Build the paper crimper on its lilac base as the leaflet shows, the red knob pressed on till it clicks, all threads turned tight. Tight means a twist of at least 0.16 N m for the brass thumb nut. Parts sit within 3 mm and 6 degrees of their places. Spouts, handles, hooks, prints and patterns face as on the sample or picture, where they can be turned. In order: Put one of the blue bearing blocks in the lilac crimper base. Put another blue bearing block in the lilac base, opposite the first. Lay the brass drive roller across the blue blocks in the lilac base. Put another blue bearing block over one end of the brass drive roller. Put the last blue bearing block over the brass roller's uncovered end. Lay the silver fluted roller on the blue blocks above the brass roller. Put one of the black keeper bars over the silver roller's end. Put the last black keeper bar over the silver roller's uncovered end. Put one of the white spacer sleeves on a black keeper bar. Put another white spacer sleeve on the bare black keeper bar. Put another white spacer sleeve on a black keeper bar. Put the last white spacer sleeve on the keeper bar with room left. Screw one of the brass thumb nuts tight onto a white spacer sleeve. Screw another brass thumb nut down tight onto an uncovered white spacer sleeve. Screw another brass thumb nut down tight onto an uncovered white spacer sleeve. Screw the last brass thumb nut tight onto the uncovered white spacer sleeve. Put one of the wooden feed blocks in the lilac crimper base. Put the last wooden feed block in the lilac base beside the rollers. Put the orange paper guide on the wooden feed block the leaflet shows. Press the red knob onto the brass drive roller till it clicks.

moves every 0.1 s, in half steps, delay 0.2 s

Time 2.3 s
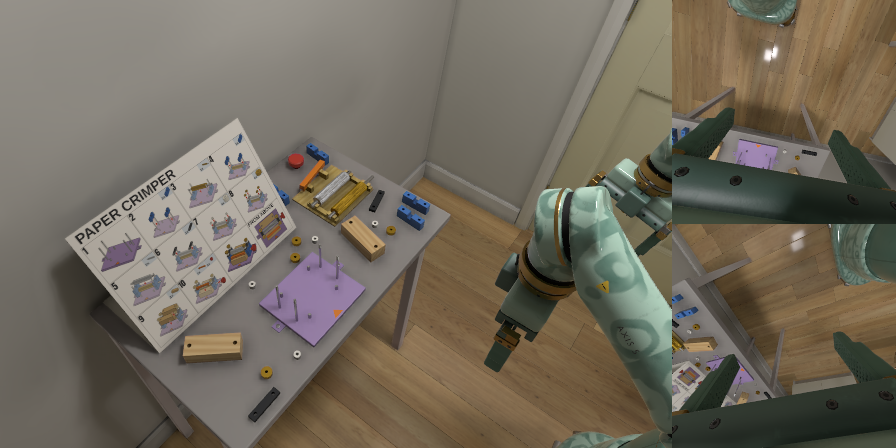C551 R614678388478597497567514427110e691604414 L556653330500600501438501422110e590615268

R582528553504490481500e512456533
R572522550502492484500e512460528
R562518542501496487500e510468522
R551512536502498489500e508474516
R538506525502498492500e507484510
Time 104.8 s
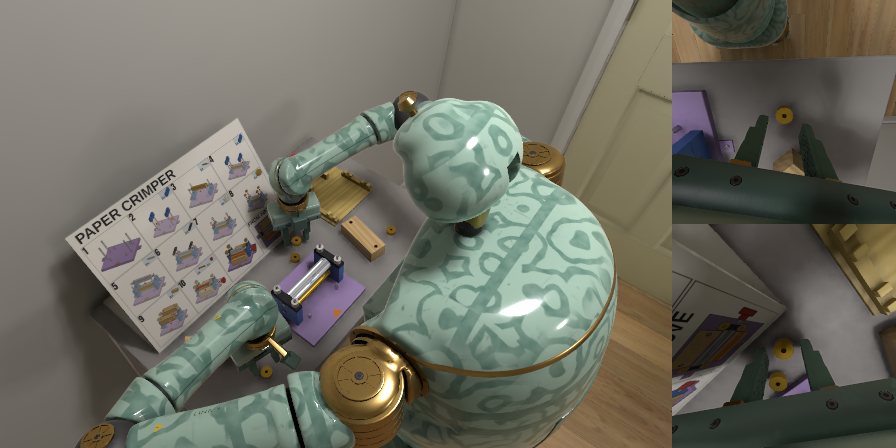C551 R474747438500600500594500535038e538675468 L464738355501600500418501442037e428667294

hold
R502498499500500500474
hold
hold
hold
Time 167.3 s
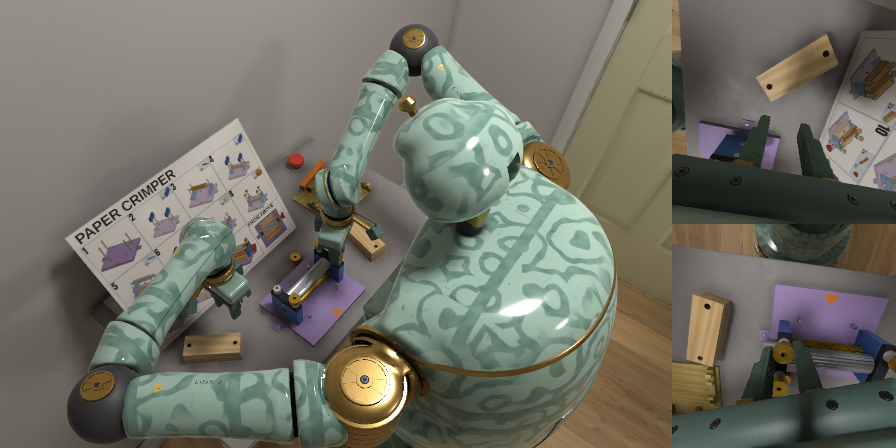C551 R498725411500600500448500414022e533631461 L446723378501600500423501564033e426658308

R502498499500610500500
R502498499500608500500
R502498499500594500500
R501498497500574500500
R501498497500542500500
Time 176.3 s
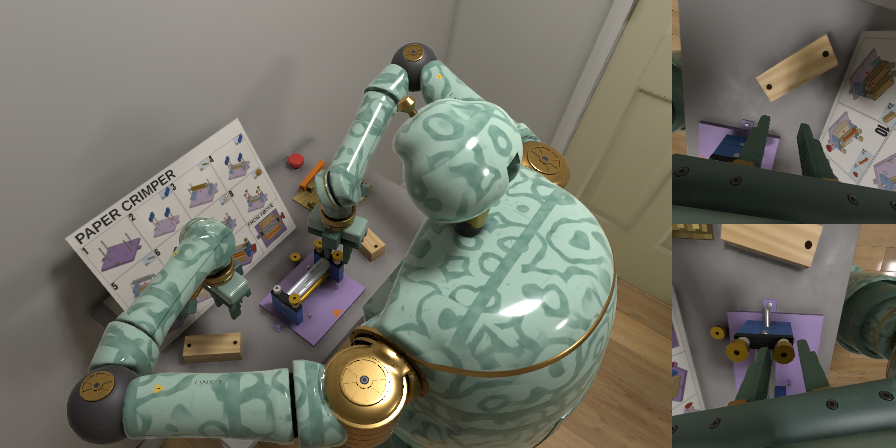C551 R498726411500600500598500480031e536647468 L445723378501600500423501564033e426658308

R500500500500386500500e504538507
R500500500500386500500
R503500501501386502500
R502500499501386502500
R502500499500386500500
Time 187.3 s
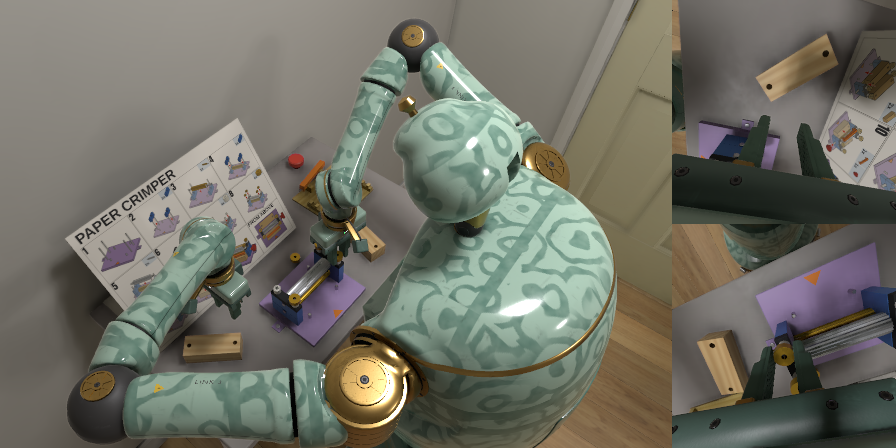C551 R498726411500600501420500439022e532628458 L445723378501600500423501564033e426658308

hold
R499496498498534501500
R499496498498562501500
R500498500500552500500
R500498500
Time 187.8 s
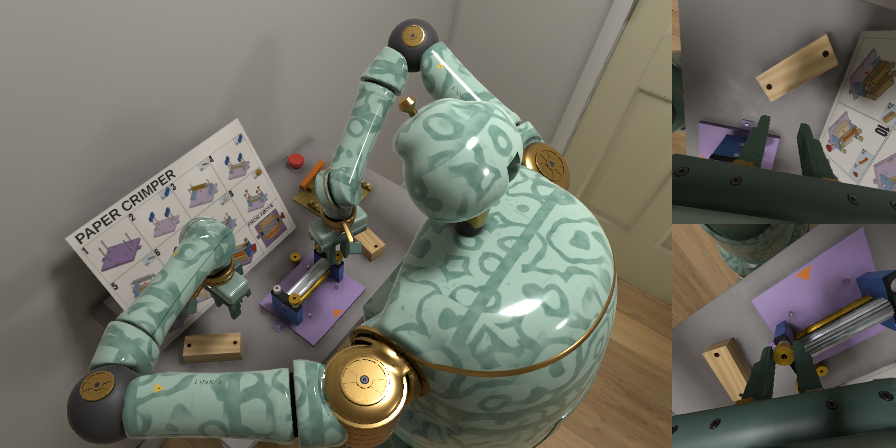C551 R498726411500600500409500458023e532627458 L445723378501600500423501564033e426658308

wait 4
R500496500
hold
hold
R500496500500500500510
hold
hold
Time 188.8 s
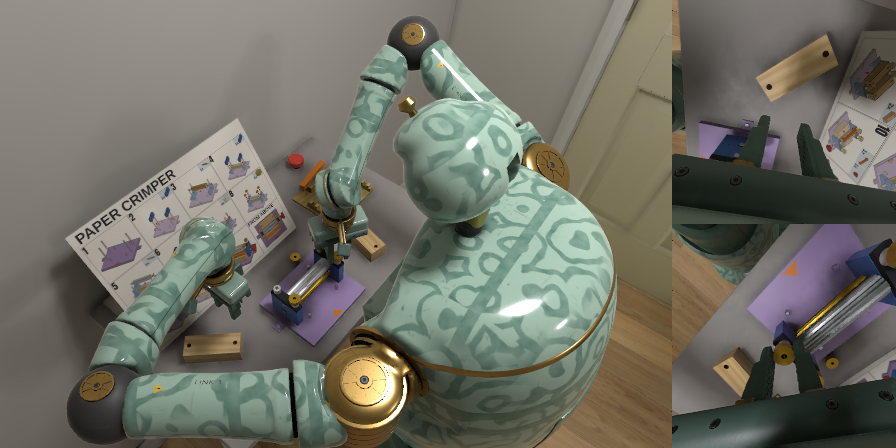C551 R498726411500600500406500467023e532626457 L445723378501600500423501564033e426658308

hold
R503488501
R504466502500496500500
R508462512500480500500 L507496510500492500500
R516478528500456500500 L519492528500476500500
R522494540500438500500 L532488551500458500500
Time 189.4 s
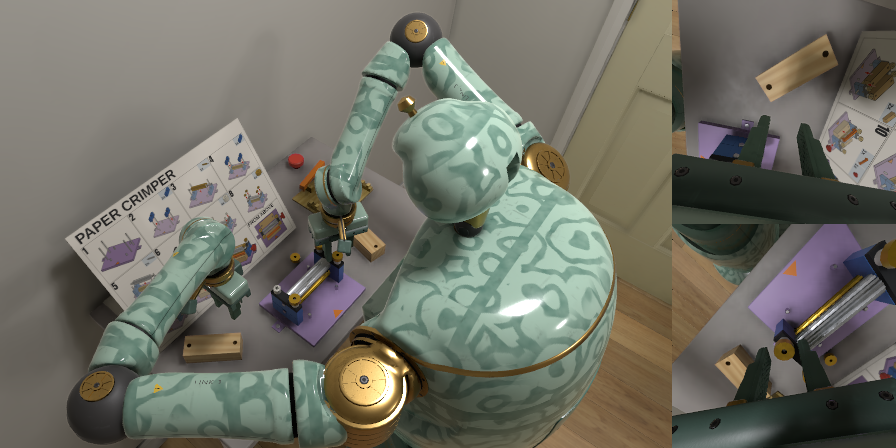C551 R498721411500600500407500464033e535623458 L445723378501600500422501563033e426658309

R523502545500432500500 L543486570498442501500
R523504545500430500500 L549486580498430501500
R525504544500430500500 L553490582500426500500
R526504543501430502500 L553502582503426501505
R525504544503430501500 L551520579503426501500
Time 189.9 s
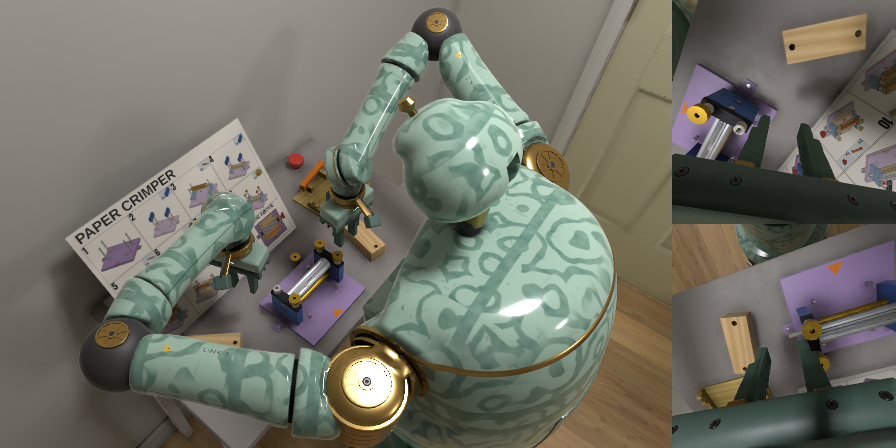C551 R504720422500600500440500420033e547630470 L455720393501600499402501521033e429652330

R525504544502430499500 L548536574502426499500
R522504543502430499500 L547550572500426500500
R522504543500432500500 L543556570500426500500
R525504544500432500500 L542556568503428501500
R525502544500430500500 L536548557503440501500
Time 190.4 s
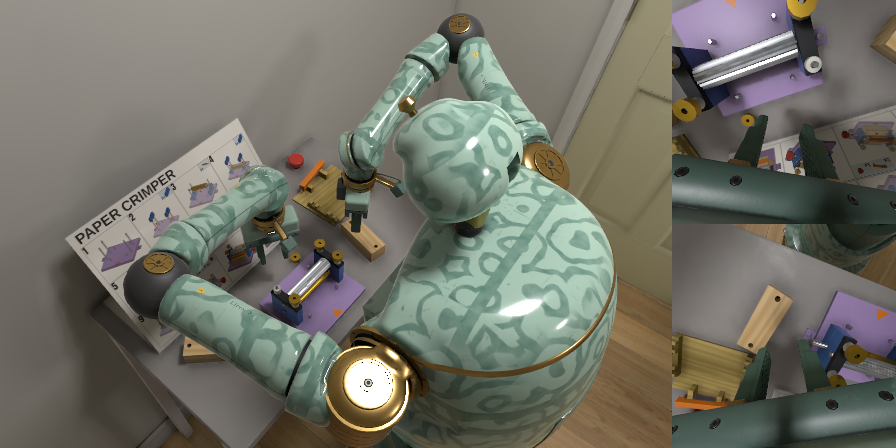C551 R510722433500600500499500400033e561637477 L468729413501600499410500456038e439653353

R524502542502430499500 L528536541503456501500
R522504540502432499500 L517522525502472499500
R522504540501434502500 L507510510
R520502533501444502500 L501502502
R514500524502460499500
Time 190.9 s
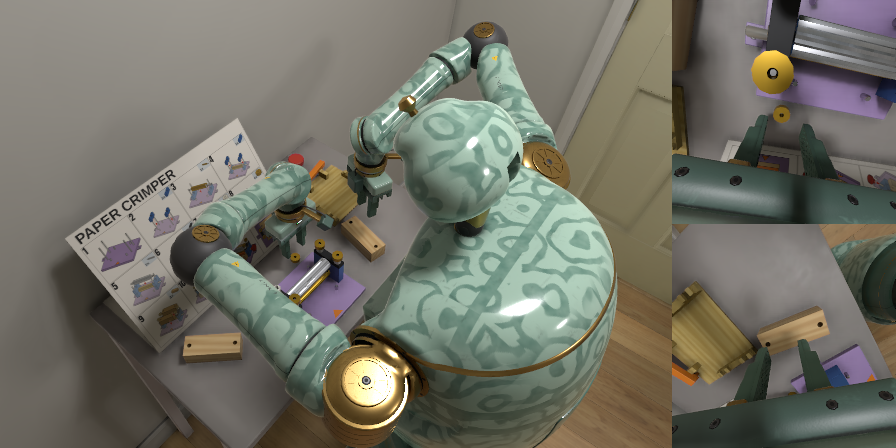C551 R516723445500600500558500418033e576644481 L475738425501600499436500423038e447657363

R507500514502476499500
R504500507
R503500501500496500500
hold
hold
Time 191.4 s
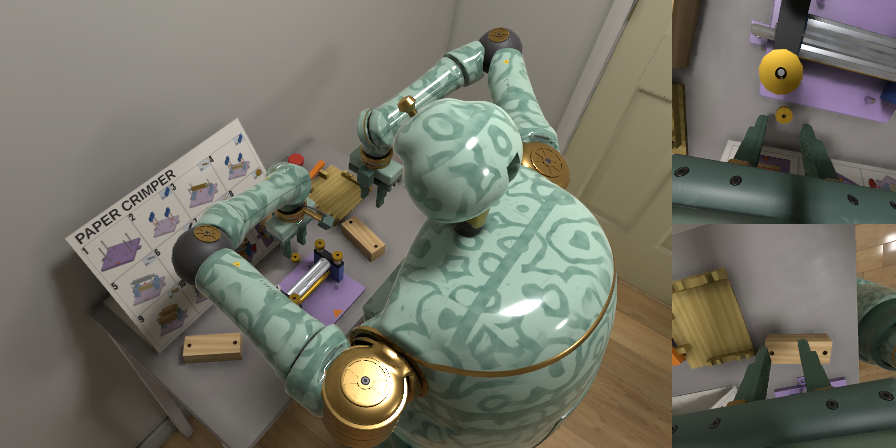C551 R519723450500600500577500436033e580646482 L475738425501600500436500423038e447657363

hold
L500514500
L500528500500498500500
L499536498
L499534498
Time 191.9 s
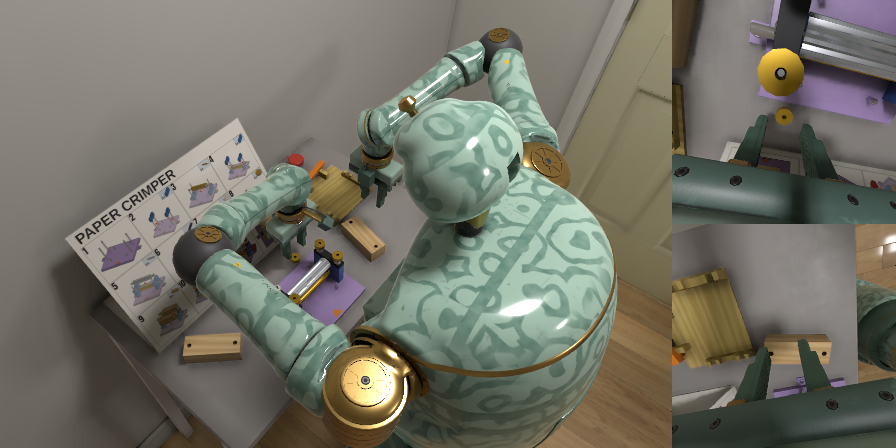C551 R519723449500600500577500437033e580646482 L475741425501600499437500423038e447659363

L502530499
L502524499
L500514500
L500506500
hold
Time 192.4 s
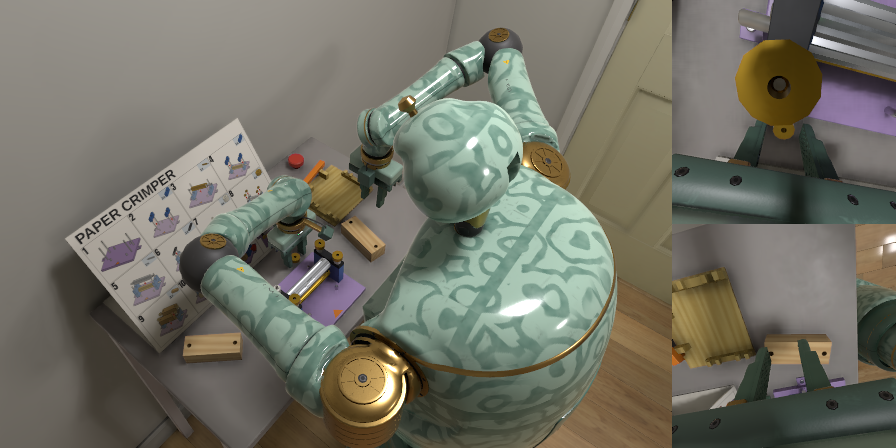C551 R519723449500600500577500437033e580646482 L475749425501600499437500422038e448664364

L502498499501500502474
hold
hold
hold
hold
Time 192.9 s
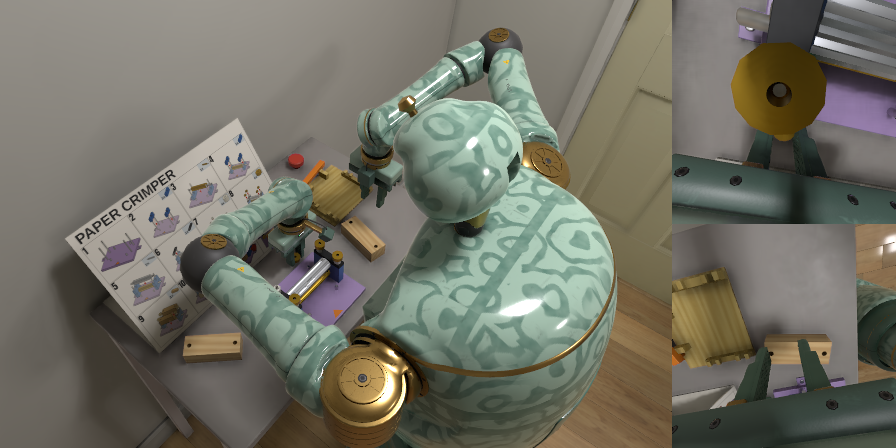C551 R519723449500600500577500437033e580646482 L475749425501600500437500422022e448664364

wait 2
L500478500
L499452498
L499426491500496500500
L498414482499490498500
L492416460499474498500
L488428433500458500500
L484448412500446500500
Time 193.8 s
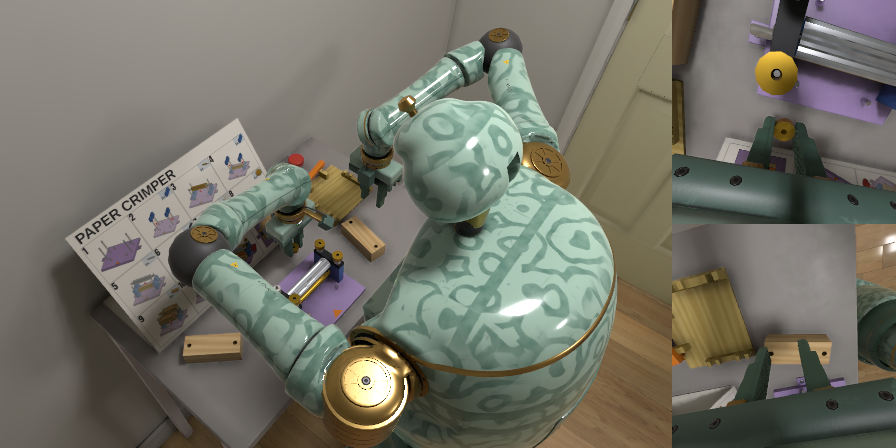C551 R519723449500600500577500437033e580646482 L474733423501600500441501419022e444651359

L482464401497440499500
L482472401497440499500
L483476410497444499500
L486482430499456498500
L491488451499468498500
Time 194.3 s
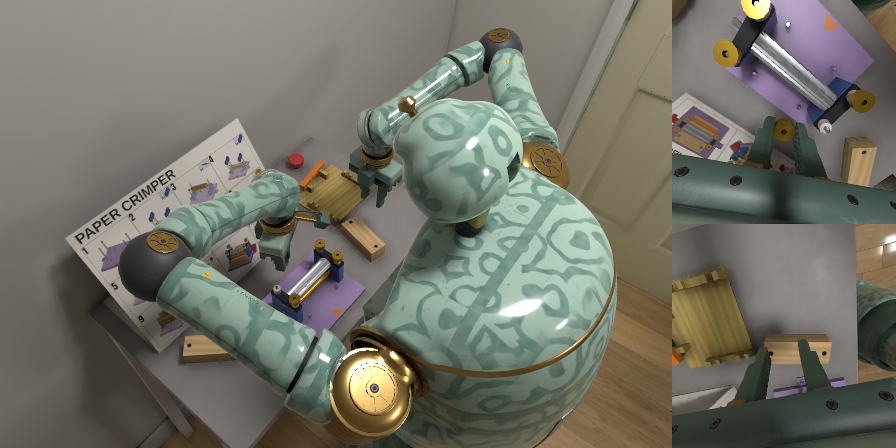C551 R519723449500600500577500436033e580646482 L470722400500600500486500401022e436636341

L496494473
L499498491498494501500
hold
hold
L502514499
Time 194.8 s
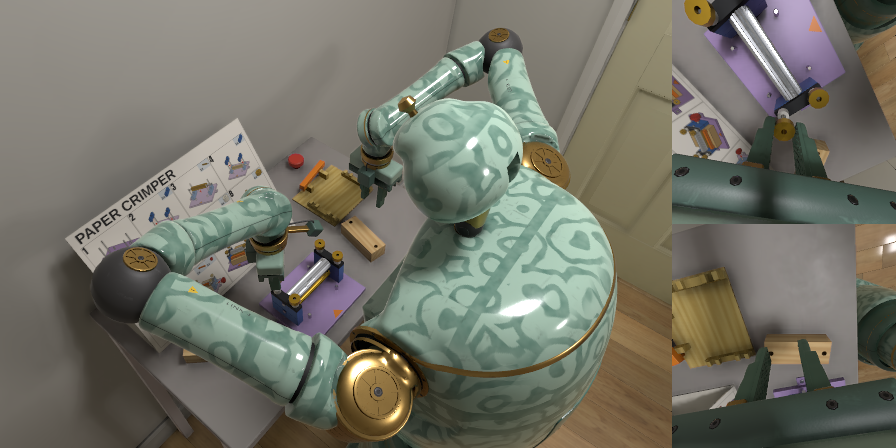C551 R519723449500600500577500436033e580646482 L468720391500600499505499400022e435632335

L500528500
L500530500
L499522498
L501512497
L502504499
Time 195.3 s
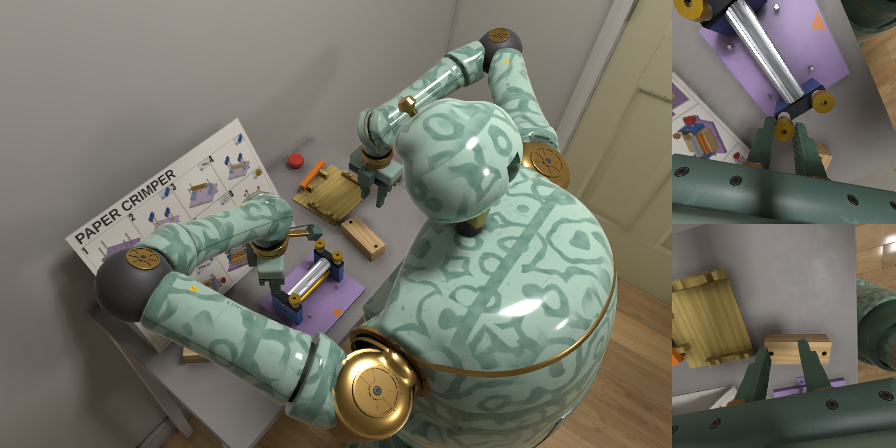C551 R519723449500600500577500437033e580646482 L468724391500600499505499400022e435635337

hold
hold
L502498499499528498500
L502498499499558498500
L503498501499584498500
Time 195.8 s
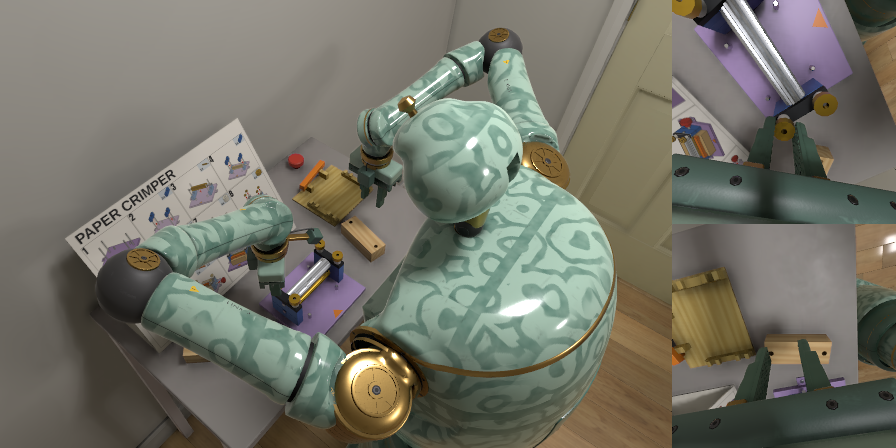C551 R519723449500600500577500437033e580646482 L468726391500600499498499400021e434637337

L503498501500600500500
L502498499500608500500
L502498499499610498500
L502498499499610498500
L503498498500610500500
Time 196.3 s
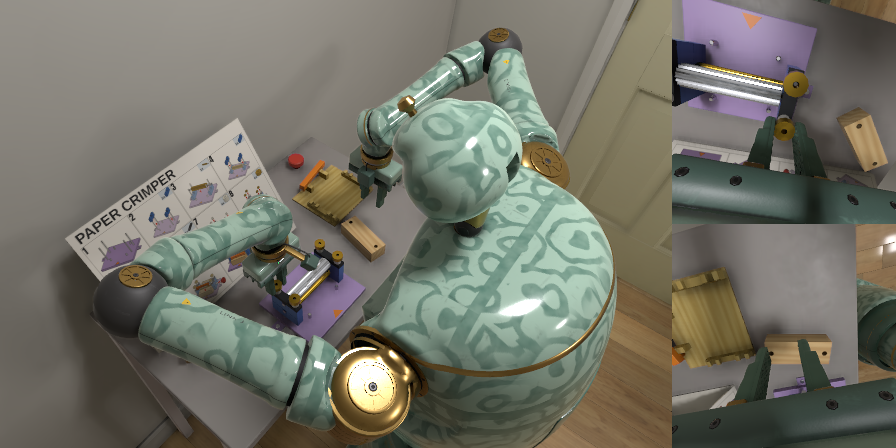C551 R519723449500600500577500436033e580646482 L468726392501600499422500438021e431644335

L503498498500610500500
L502498496500612500500
L501498497500610500500
L501498497500610500500e496536493
L501498497500610500500
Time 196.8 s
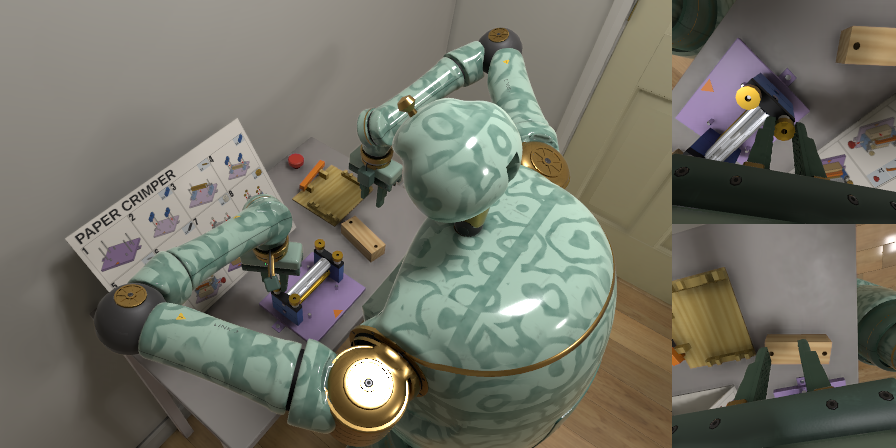C551 R519723450500600500577500436033e580646482 L468726392501600500405501532021e430652333

L501498497500610500500
L501498497500610500500
L501498497500610500500
L499498496500610500500
L498498497500610500500
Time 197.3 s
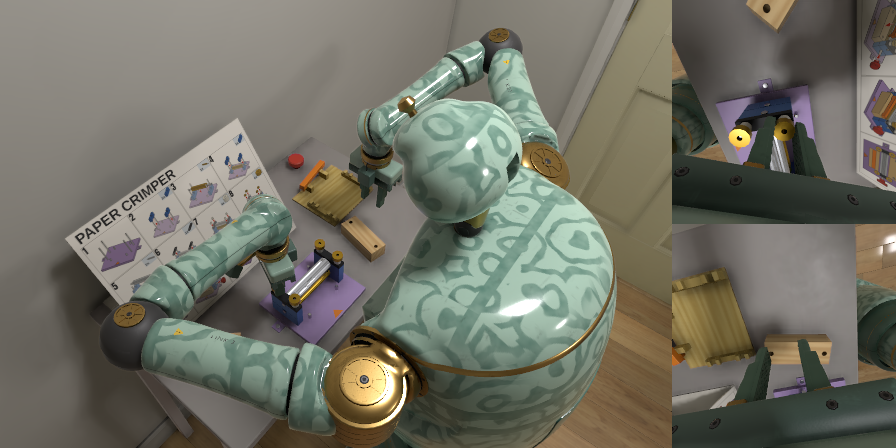C551 R519723449500600500577500437033e580646482 L468726392501600500475500597021e429660331

L498498497498612501500
L499498498498610501500
L499498498500610500500e505536497
L499498498500610500500
L499498498500610500500
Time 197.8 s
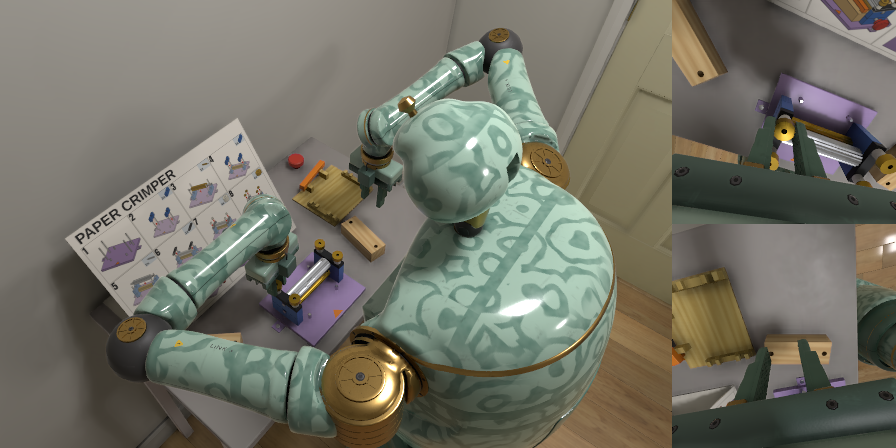C551 R519723449500600500577500437033e580646482 L468726391501600500568500574021e429668330

L499498498500610500500
L499498498500610500500
L500498500499610498500
L500498500499610498500
L500498500500608500500e508534502
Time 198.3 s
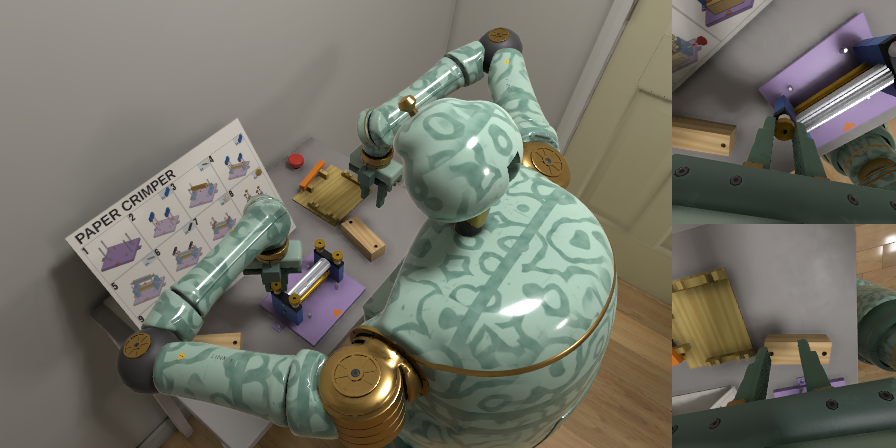C551 R519723449500600500577500437033e580646482 L468726391501600499599499483021e431675329

L500498500500594500500
L500498500500574500500
L500498500500542500500
L500498500500516500500
hold
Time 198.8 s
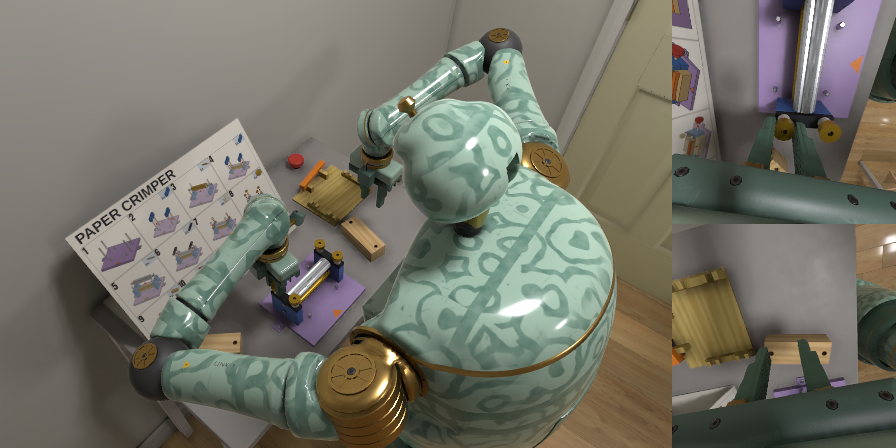C551 R519723449500600500577500437033e580646482 L468726392500600499563499423021e432681329

hold
L502498499500470500510
L502498499500440500500
L502498499500412500500
L502498499500396500500
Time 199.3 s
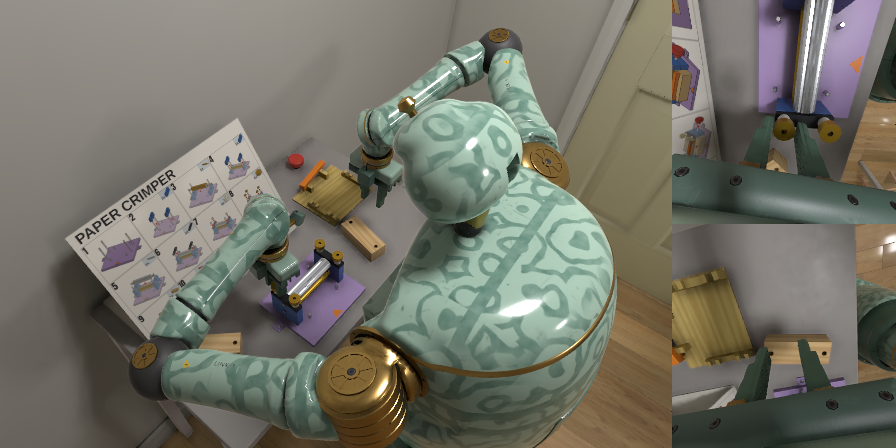C551 R519723449500600500577500436033e580646482 L468726392500600499576499435031e432680329

L500498500500388500500e493472500
L500498500500388500500
L502498499501388502500
L502498499501386502500
L502500499500386500500
